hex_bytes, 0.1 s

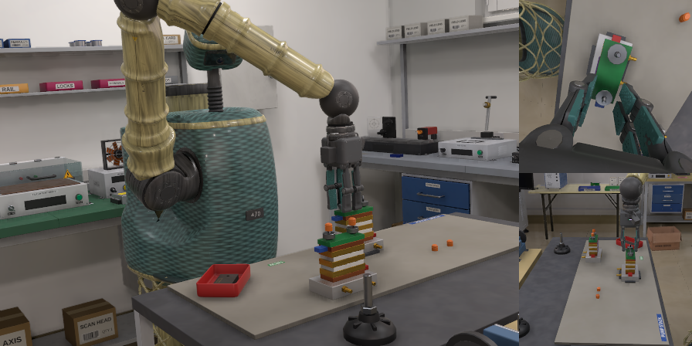R 174 277 1337, 1 100 1, 53 0 -85, 37. Camera 410, -1 15 99, 100 6 0

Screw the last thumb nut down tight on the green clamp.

8008008007F57FD672AB2
